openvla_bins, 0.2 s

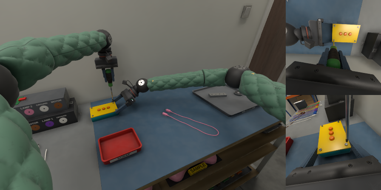R -166 68 791, -80 60 -4, -38 -45 80, 100. L -186 -88 739, 4 86 51, -98 14 -16, 29. Base. Camera 487, -4 -86 -51

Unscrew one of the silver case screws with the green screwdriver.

128 128 128 128 128 128 203 128 128 128 128 128 128 24 128 128 128
